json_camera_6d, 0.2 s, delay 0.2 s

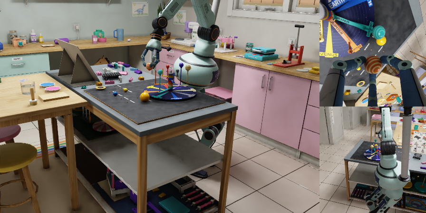R -58 -240 1785, -23 97 -2, -65 -17 -74, 38, tips 0 -27 146, 25 14 146, -23 13 146. Base. Camera 1331, 2 -94 -34
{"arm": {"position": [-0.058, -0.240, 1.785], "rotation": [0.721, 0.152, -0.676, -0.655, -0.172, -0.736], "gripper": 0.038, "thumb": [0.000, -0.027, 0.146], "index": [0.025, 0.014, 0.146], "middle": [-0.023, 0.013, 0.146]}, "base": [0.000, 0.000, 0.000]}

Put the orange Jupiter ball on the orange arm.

{"arm": {"position": [-0.024, -0.257, 1.818], "rotation": [0.741, 0.146, -0.655, -0.638, -0.151, -0.755], "gripper": 0.024, "thumb": [0.000, -0.019, 0.144], "index": [0.015, 0.009, 0.143], "middle": [-0.014, 0.008, 0.143]}, "base": [0.000, 0.000, 0.000]}
